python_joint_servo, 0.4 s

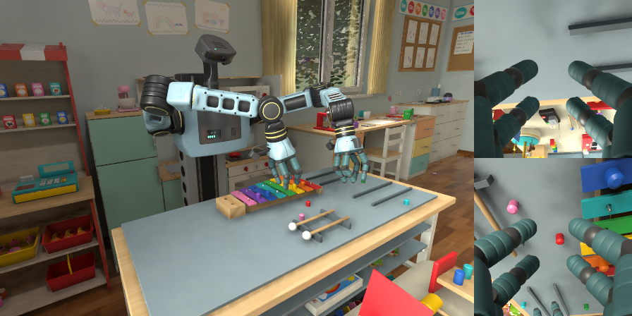R joints 114 16 -112 82 -60 66 70, 513 14 113, 6 25 -97, -98 22 0, 25, tips 18 -21 131, 19 20 131, -19 20 131, -19 -20 131. L joints 114 49 -115 95 -87 67 127, 575 237 92, 32 -3 -95, 14 99 1, 24, tips 18 20 131, 19 -20 131, -19 -20 131, -19 20 131. Torso joints 541. Base. Camera 1058 -470 390, -83 48 -27, 51 86 -4
right.servo_j([1.991, 0.283, -1.950, 1.435, -1.050, 1.146, 1.230])
right.gripper.move(0.025)
right.move_thumb(0.018, -0.021, 0.131)
right.move_index(0.019, 0.020, 0.131)
right.move_middle(-0.019, 0.020, 0.131)
right.move_ring(-0.019, -0.020, 0.131)
left.servo_j([1.981, 0.852, -2.009, 1.661, -1.526, 1.166, 2.219])
left.gripper.move(0.024)
left.move_thumb(0.018, 0.020, 0.131)
left.move_index(0.019, -0.020, 0.131)
left.move_middle(-0.019, -0.020, 0.131)
left.move_ring(-0.019, 0.020, 0.131)
torso.move(0.541)
base.move(0.000, 0.000, 0.000)

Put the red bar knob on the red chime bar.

right.servo_j([2.058, 0.075, -2.069, 1.389, -1.093, 1.021, 1.970])
left.servo_j([1.868, 0.754, -2.000, 1.236, -1.515, 1.115, 2.154])
left.move_ring(-0.019, 0.020, 0.132)
